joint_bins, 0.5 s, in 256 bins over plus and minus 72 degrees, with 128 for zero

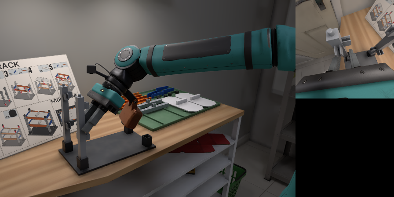R joints 2 -11 114 45 62 101, 612 120 138, 35 61 -71, 87 -50 0, 27. Camera 220 653 446, 34 -88 -33, -93 -38 4

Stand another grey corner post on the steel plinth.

142 129 122 109 144 124 63
